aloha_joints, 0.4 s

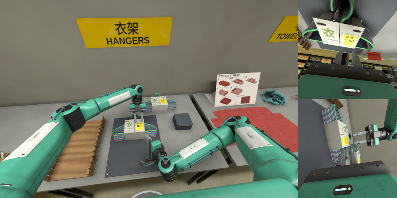R joints 57 32 -114 130 -29 -84 17, 439 -31 155, 87 34 -36, 38 -1 92, 12. L joints 70 10 -84 63 97 -102 55, 572 13 146, -53 0 -85, 0 -100 0, 30. Torso joints 755. Base. Camera 139 -9 744, 73 -8 -68, -11 -99 0
[1.221, 0.168, -1.460, 1.102, 1.689, -1.789, 0.958, 0.27, 0.992, 0.561, -1.998, 2.265, -0.510, -1.472, 0.292, 0.11, 0.755, 0.000, 0.000, 0.000]

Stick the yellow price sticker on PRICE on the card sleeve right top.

[1.312, 0.149, -1.427, 1.051, 1.650, -1.805, 0.922, 0.27, 0.992, 0.561, -1.998, 2.265, -0.510, -1.473, 0.292, 0.11, 0.755, 0.000, 0.000, 0.000]
